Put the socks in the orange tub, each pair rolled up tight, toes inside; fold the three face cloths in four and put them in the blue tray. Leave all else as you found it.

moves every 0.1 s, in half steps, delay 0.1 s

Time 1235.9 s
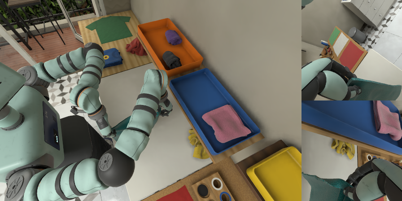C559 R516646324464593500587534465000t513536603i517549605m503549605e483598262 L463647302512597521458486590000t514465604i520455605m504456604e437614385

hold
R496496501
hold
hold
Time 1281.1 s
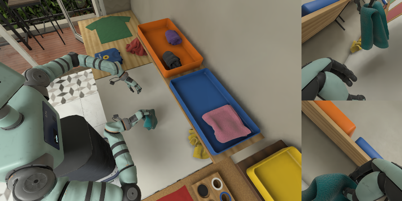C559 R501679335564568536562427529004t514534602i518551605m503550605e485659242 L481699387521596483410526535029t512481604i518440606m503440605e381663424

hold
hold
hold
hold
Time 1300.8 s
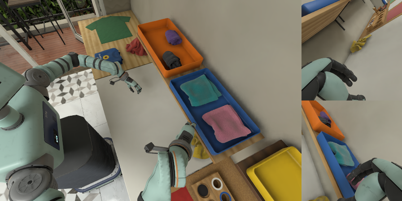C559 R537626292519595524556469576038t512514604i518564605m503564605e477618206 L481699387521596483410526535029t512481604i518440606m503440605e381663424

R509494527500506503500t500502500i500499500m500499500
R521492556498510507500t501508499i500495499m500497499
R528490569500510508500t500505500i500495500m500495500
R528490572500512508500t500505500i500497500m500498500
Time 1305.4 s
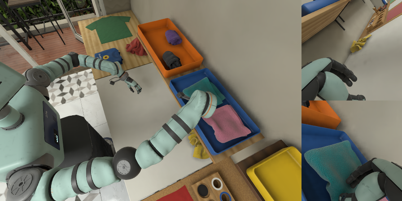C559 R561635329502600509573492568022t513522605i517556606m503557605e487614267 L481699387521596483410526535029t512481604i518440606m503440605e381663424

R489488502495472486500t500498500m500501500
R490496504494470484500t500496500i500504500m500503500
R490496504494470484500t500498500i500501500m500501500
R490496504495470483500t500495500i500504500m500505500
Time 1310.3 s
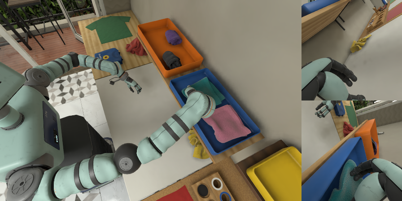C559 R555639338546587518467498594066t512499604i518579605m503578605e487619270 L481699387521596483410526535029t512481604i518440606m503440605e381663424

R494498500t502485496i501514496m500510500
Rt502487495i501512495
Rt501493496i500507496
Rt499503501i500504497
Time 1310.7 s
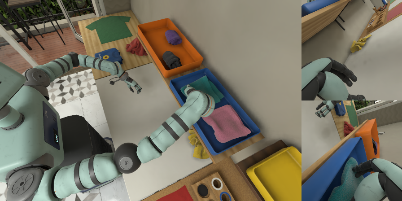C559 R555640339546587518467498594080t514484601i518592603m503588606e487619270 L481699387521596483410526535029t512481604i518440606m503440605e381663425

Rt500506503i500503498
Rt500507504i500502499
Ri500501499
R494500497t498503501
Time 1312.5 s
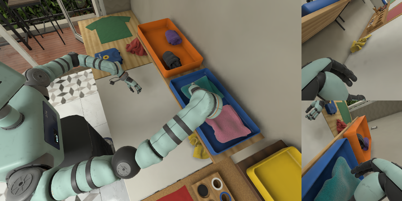C559 R555628331541590515478493597077t513495605i518584605m503585605e487614266 L481699387521596483410526535029t512481604i518440606m503440605e381663425

R503470456505522512500t500504500i500495500m500496500
R502478452505520512500
R502486446506518513500t500504500i500496500m500495500
R504490445506518513500t500504500i500496500m500495500
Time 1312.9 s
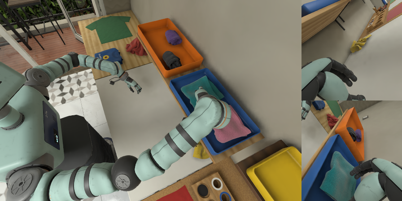C559 R557623321535593513495488599068t513499605i518579605m503582605e488613259 L481699387521596483410526535029t512481604i518440606m503440605e381663425

R505490446506520513500t500504500i500495500m500495500
R505490446506520513500t500504500m500495500
R504490448507518510500t500503500m500495500
R500492465504512507500t500504500i500497500m500498500
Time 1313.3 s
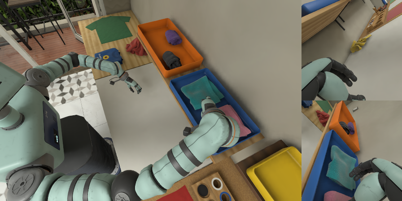C559 R558622310528595513511484598059t513504605i518574605m503576605e489614249 L481699387521596483410526535029t512481604i518440606m503440605e381663425

Rt500499500i500499500m500499500
R496496498500502500500t500503500i500498500m500498500
Rt500510500i500493500m500495500
Rt500500499i500499500m500499500
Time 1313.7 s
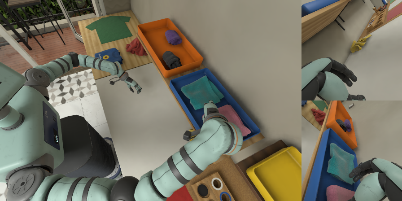C559 R558621307526596513516483597054t513506605i518572605m503573605e489614246 L481699387521596483410526535029t512481604i518440606m503440605e381663425

Rt500498500i500502500
hold
hold
R497496500t500499500
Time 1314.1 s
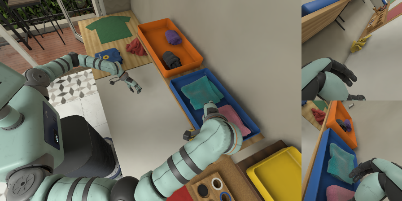C559 R558621307526596513515483597054t513506605i518572605m503573605e489614245 L481699387521596483410526535029t512481604i518440606m503440605e381663425

Ri500501500
R497498500
hold
hold
R465498494503506506500e499506460 L505480487503502497500t500499500i500501500m500501500
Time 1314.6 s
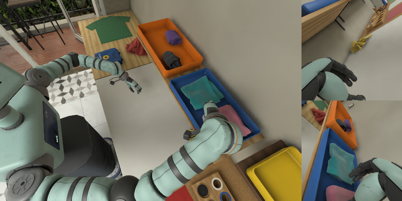C559 R559621307526596513515483597055t513505605i518573605m503573605e489614246 L481699387521596483410526535029t512481604i518440606m503440605e381663425

R434500490504512510500t500505500i500497500m500498500e496514425 L510464478507502493500i500502500
R421504485504514513500t500501500i500498500e490508420 L511458474509502492500i500501500
R420506486502514514500t500502500e489508437 L513456472508504490500i500502500
R431516490502512511500t500509500i500494500m500496500e490512450 L512458475508504490500i500501500
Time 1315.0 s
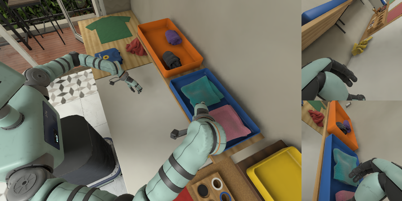C559 R548622306522597513524482596051t513508605i518571605m503572605e487615232 L483693383525596486412528538027t512481604i518441606m503441605e383662424

R447526492502508509500t500499500i500500499m500499500e488512454 L514458477509502492500t500499500
R452532492502506509500t500506500i500496500m500497500 L512462475509502492500m500501500
R452534492502506509500t500499500i500499500 L512460475508504490500i500501500
R451528491503506506500 L512456475508504490500
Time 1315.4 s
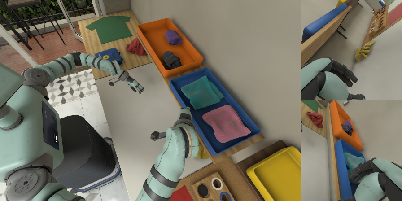C559 R535628304516598513532482593046t513511605i518569605m503569605e484618221 L486685378531595492415531542026t512480604i518442606m503441605e388661424

R455528489503506506500 L510462478507502493500t500499500
R471516494 L505474485506502495500
R487504498500500503500
hold
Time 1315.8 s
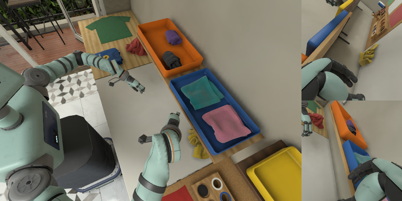C559 R526633303514598514536482591044t513511605i518567605m503568605e481619214 L489677374536593496417534545024t513479604i518443606m503442605e392659423

hold
Li500499500
hold
hold
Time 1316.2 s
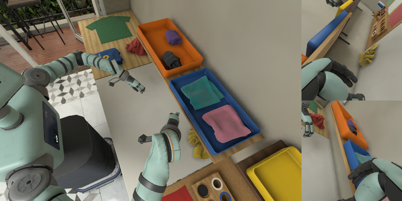C559 R526634303513598514536482592044t513511605i518567605m503568605e481620214 L489677374536593496418534545024t513479605i518442606m503442605e392659423

L496496501
hold
hold
hold
B500496500
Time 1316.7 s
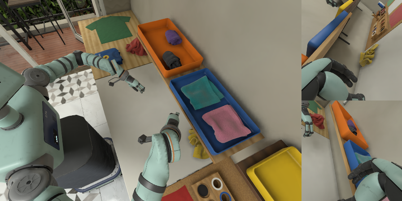C559 R526634303513598514536482592044t513511605i518567605m503568605e481619214 L489677374536593496418534545025t513479605i518442606m503442605e392659423

B500485500
B500470500
B500457500
B500448500
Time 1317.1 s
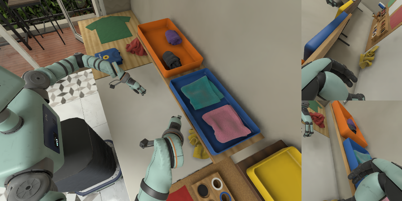C559 R529633297513598513536483592044t513511605i518567605m503568605e484620208 L492677367536593495418534545025t513479605i518442606m503442605e395659417

B500444501
B500446501
B500453500
B500464500
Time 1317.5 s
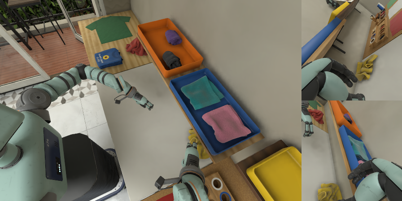C559 R540634271513598514536482592044t513511605i518567605m503568605e493619187 L502677343536593497417533546025t513479605i518442606m503442605e404659396

R492494512 B500479500
hold
hold
hold
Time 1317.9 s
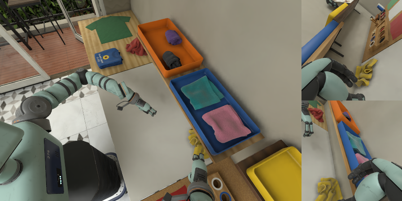C559 R542634265513598514536482592044t513511605i518567605m503568605e498619178 L505677337536593496417534545025t513479605i518442606m503442605e407658386

hold
L502496490
hold
hold
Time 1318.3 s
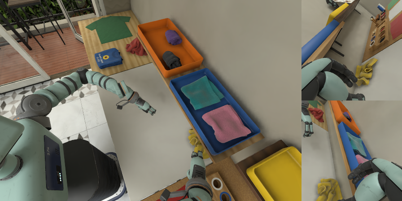C559 R542634266513598514536482592044t513511605i518567605m503568605e497619177 L504677337536593496418534545025t513479605i518442606m503442605e408659386

hold
hold
R497500503 L496500501
R500512500e507522505 L499512499e504508504
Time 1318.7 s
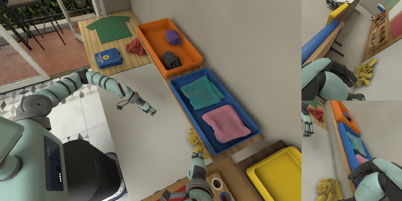C559 R542634266513598514536482592044t513511605i518567605m503568605e497619177 L504677337536593496418534545025t513479605i518442606m503442605e408659386

R501530499e511542506 L501530499e508520509
R501546499499500501500e514556503 L501546499499500501500e508534512
R501552501e513558502 L500552500e507540510
R499546501e511552501 L499544501e507540510
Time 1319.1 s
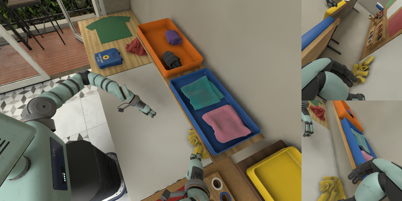C559 R543642266512598513536483592044t513511605i518567605m503568605e499627178 L505686337535593496417533545025t513479605i518442606m503442605e408663388

R497538500e511548501 L496538501e508538512
R496534498e511548501 L496536498e511538512
R496536498e513548502 L497536497e512540510
R496534498e513548502 L497536500e511538512
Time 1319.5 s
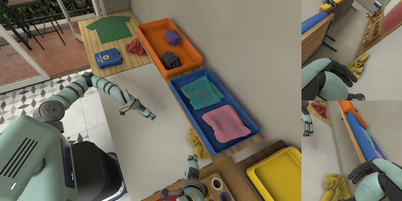C559 R543652266512598513536483592044t513511605i518567605m503568605e501638177 L505696337536593496417534545025t513479605i518442606m503442605e410672390

R496532498e514548501 L497534500e512538513
R494524500e513544502 L497522500e513534515
R493506498501500499500e510530502 L496506498501500499500e511518512
R493494498 L496494498e505502506
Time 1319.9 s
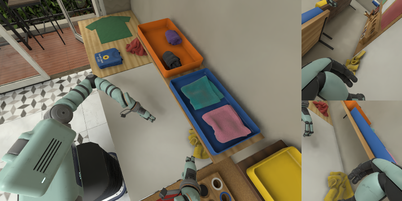C559 R543659266512598513536483592044t513511605i518567605m503568605e504648176 L505703337536593496417534545025t513479605i518442606m503442605e412680394

Le503496500
R494496497
hold
hold
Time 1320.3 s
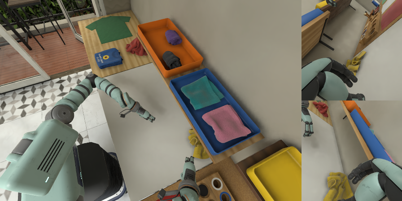C559 R542658266513598514536482592044t513511605i518567605m503568605e504649176 L504702337536593496417534545025t513479605i518442606m503442605e412679394

R508526503 L531508480503502494500
R515548502501500501500 L561512458506502489500
R520556501 L573514450509502486500
R518556499 L573514450512504486500
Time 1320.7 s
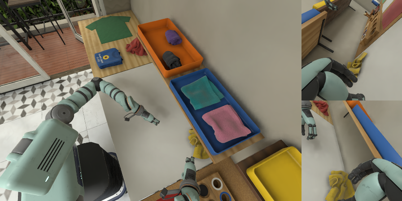C559 R544665266512598514536482591044t513511605i518567605m503568605e504652176 L513704332541591499420536547025t513479605i518442606m503442605e419684391

R515556502499500501500 L572514448509504486500
R515554502 L570512449509502486500
R515554502501500501500 L572514451509502486500
R517554504 L570514452509504486500
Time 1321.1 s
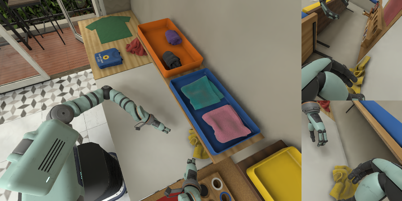C559 R549678267511598514536483592044t513511605i518567605m503568605e505658176 L530707321549587504424540552025t513479605i518442606m503442605e434691380

R522550507 L561518460509502486500
R526544511499500501500 L551522470508502488500
R528540515 L548522475506502489500
R528538515 L548522478505502490500
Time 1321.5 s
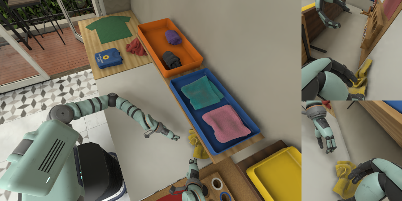C559 R554689268510599514536483592044t513511605i518567605m503568605e506665178 L543712313556582508429543556025t513479605i518442606m503442605e444695368

R528538515500500500500 L546524477505502490500
R528540515 L548522475506502489500
R528540515499500501500 L548522475506502489500
R525536512 L542522478505500490500
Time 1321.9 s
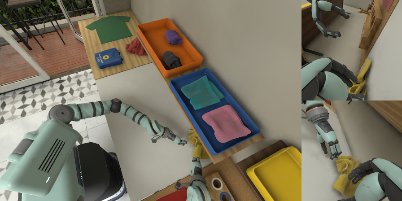C559 R561699272509599514536484592044t513511605i518567605m503568605e508671184 L555717307562578510433546559025t513479605i518442606m503442605e450697359

R514520509 L525512486502500493500
R503504503
hold
hold
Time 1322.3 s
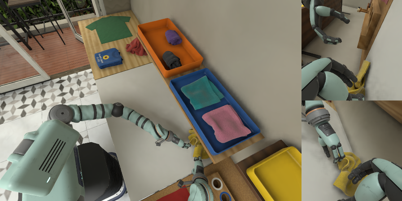C559 R564703273508599513536485592044t513511605i518567605m503568605e509674188 L560720305565575511435547560025t513479605i518442606m503442605e453698352

hold
L499498501
R499496501
R498494504
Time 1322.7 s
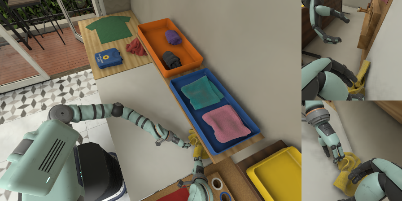C559 R564703273508599513536485592044t513511605i518567605m503568605e509674188 L560720305565575511435547560025t513479605i518442606m503442605e453698352

hold
hold
hold
L506498503t500499500i500501500m500501500
L514498506t500498500i500502500m500503500
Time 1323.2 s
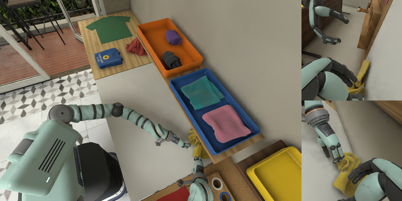C559 R564703273509599513536484592044t513511605i518567605m503568605e509674188 L560720305565575511435547560025t513479605i518442606m503442605e453698352

L515496505t501494499i500505499m500502500
L515496505501500499500t500498500i500503500m500502500
L515498505t500496499i500503499
L515498505t500492498i500506498m500503499
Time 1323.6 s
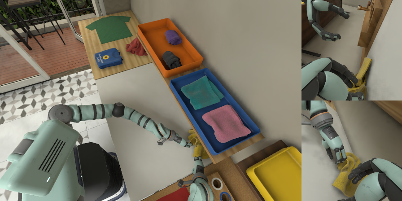C559 R564703273509599513536485592044t513511605i518567605m503568605e509674188 L564720306565575512435547560018t513475604i518446605m503444605e455695350

L514498506t500501500i500499500m500501500
L514498506
L513498505i500497501
L513500505501500501500t500502501
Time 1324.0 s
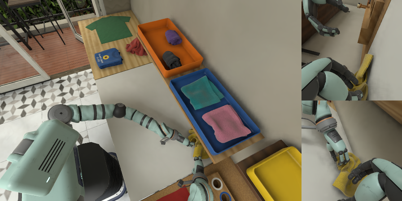C559 R564703273509599513536485592044t513511605i518567605m503568605e509674188 L568721307566575512435547560015t513474604i518447605m503446605e458692348

L513498505
L513498505
L507496505
hold
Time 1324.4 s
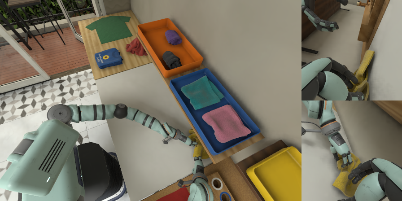C559 R564703273509599513536485592044t513511605i518567605m503568605e509674188 L572721308565575512435546560018t513476605i518446605m503446605e461688345

hold
hold
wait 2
L492496500
hold
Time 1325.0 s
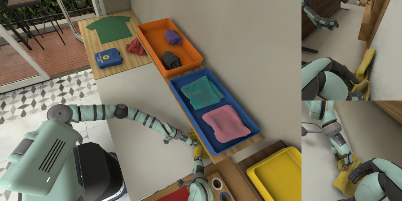C559 R564703273509599513536484592044t513511605i518567605m503568605e509674188 L572721308565575512435546560018t513476605i518446605m503446605e461687344

hold
hold
L494496503t500497500m500501500
L493496504t500492498i500504499m500502499
L493494504t500498500i501500500m500501500
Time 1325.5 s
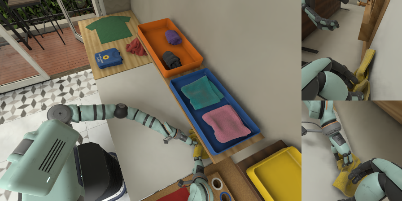C559 R564703273509599513536484592044t513511605i518567605m503568605e509674188 L572721309565575512435546560016t513474605i518446605m503446605e461688345

L493494504t500493498i500504499m500502499
L494496503t500501501i500500501m500501501
L497500503t500498501i500503501m500504501
L499500501i500503501
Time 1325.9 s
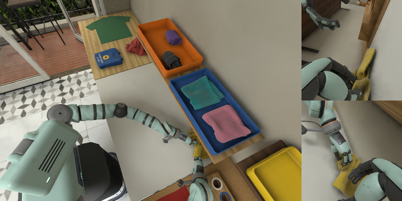C559 R564703273509599513536484592044t513511605i518567605m503568605e509674188 L571721309565575512435546560009t513470604i518448605m503448605e460688346

L499498499t500498499i500502499m500501499
L499498499t501489496i499507497m501504498
Lt502482493i499512495m501507497
L497498500t502480491i499513495m500508497
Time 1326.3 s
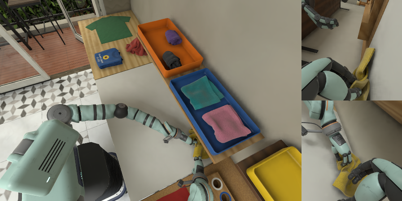C559 R564703273509599513536484592044t513511605i518567605m503568605e509674188 L572722309565575512435546560003t513467603i517452604m504451605e461687345

hold
Lm500505498
Li500513495
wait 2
Lt502481492
L493492501
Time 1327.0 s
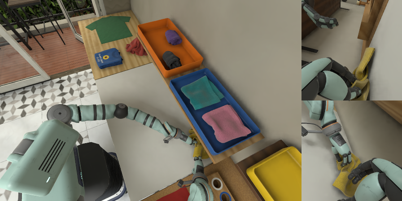C559 R564703273509599513536484592044t513511605i518567605m503568605e509674188 L572722309565575512435546560001t513466603i518452605m503454604e461687345

L487482504501500504500
L483476505502502509500
L483476505502502511500i499514494
L478474509502502511500t502481491
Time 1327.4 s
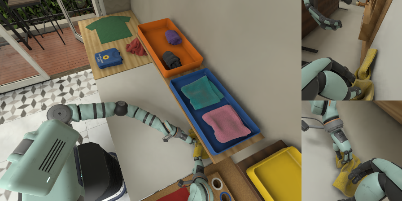C559 R564703273509599513536484592044t513511605i518567605m503568605e509674188 L570719310562577513434543561001t513466604i518452605m503453604e461685348

L472474514504500510500m500506497
L469474517502498509500
L469474517502496509500
L477478513502498509500e496476520
